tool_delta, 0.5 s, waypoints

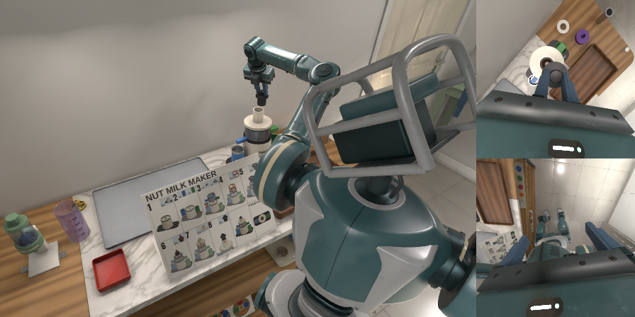R 549 315 540, 0 100 0, 75 0 -66, 110. L 98 501 1084, 19 93 32, 87 -1 -50, 22. Base. Camera 1734, 0 62 79, 100 0 0

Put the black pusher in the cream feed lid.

R500500500 L492503525500500500494 B500500500
